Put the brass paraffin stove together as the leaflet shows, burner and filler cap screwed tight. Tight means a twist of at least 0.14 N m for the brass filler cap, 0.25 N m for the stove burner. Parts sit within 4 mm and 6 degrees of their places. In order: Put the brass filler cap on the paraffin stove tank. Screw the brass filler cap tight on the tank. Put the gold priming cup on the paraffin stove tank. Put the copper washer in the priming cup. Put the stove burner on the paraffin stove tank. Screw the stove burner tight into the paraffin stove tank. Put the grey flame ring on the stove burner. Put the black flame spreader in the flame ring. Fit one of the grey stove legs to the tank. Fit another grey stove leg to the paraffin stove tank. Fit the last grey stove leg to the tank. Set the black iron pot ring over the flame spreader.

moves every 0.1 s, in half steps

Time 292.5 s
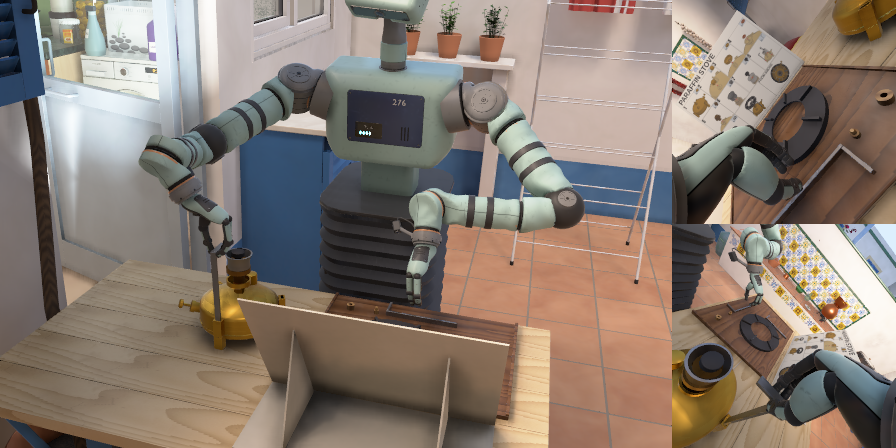C523 R448647549500600500594500465008t513528604i518548606m503549605e432616625 L551686577508600498530500595017t512475604i518446605m503446606e629638595

hold
R501498503
R502504505497500501500
R503506508
R501506507497500501500
R499506506
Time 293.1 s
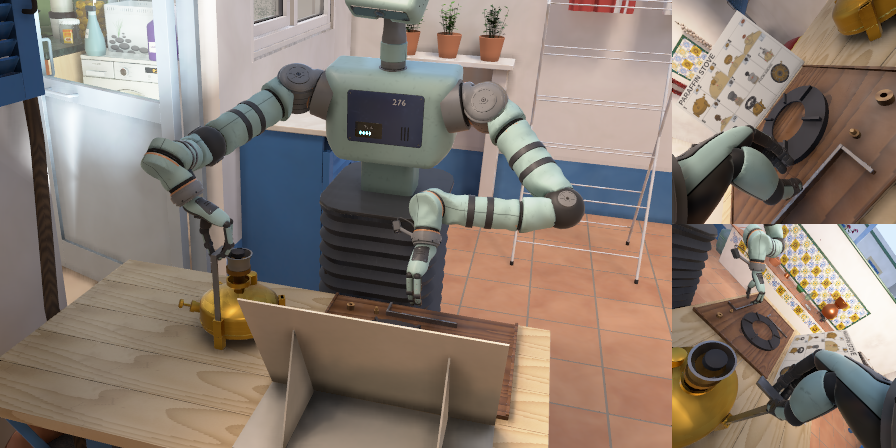C523 R448649549500600498594500466008t513528604i518548606m503549605e431618626 L551686577508600498530500595017t512475604i518446605m503446606e629638595

R501508507498500499500
R502508505498500499500
R502506505497500501500e505514503
R502506505497500501500
R501508503
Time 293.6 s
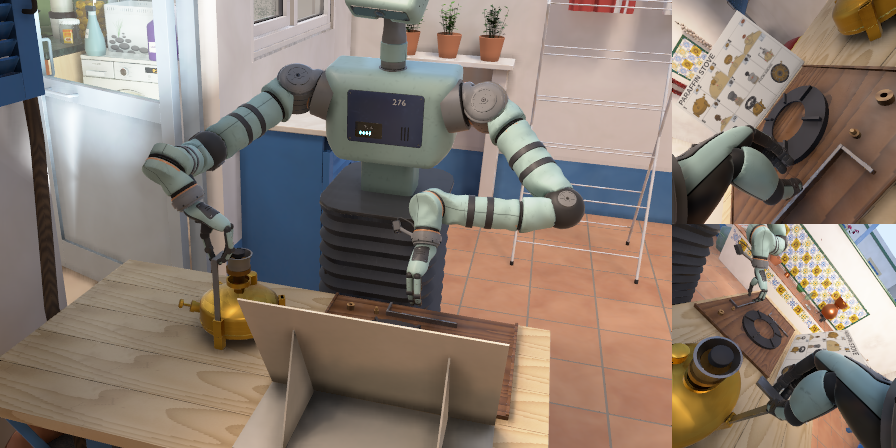C523 R448652550500600496594499466008t513528604i518548606m503549605e431621628 L551686577508600498530500595017t512475604i518446605m503446606e629638595

R501508503
R501508503
R501506503
R501504503
R501502503
